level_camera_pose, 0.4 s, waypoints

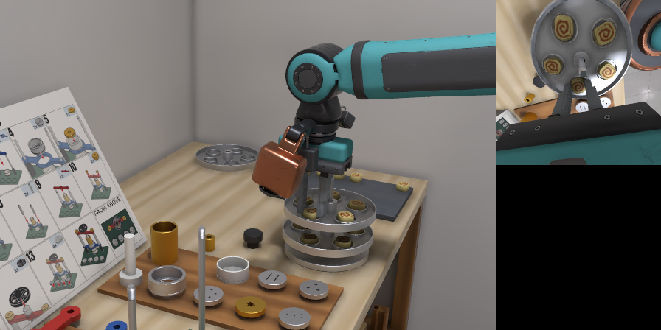R 116 436 984, 0 100 0, 89 0 -46, 25. Camera 536, 1 35 94, 100 -2 0
R529609496500600500589500454025

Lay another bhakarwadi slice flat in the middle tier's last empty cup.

R529609496500600500588500453029
